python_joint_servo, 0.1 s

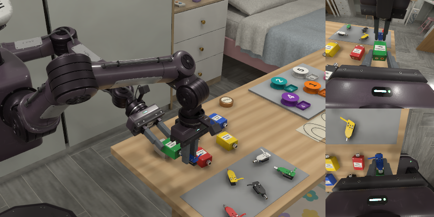R joints -1 135 -9 99 -70 42 9, 390 -504 86, 0 1 -100, -100 -9 0, 19. L joints 97 -14 -97 80 -16 -5 -79, 381 -412 89, 8 -92 -38, -100 -9 0, 39. Torso joints 464. Camera -225 -1129 803, 54 65 -54, 77 -64 0
right.servo_j([-0.018, 2.349, -0.165, 1.734, -1.221, 0.741, 0.155])
right.gripper.move(0.019)
left.servo_j([1.688, -0.240, -1.690, 1.394, -0.284, -0.091, -1.385])
left.gripper.move(0.039)
torso.move(0.464)

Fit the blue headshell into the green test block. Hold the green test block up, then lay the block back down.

right.servo_j([-0.017, 2.343, -0.166, 1.733, -1.222, 0.761, 0.144])
right.gripper.move(0.000)
left.servo_j([1.683, -0.255, -1.692, 1.377, -0.276, -0.091, -1.388])
left.gripper.move(0.000)
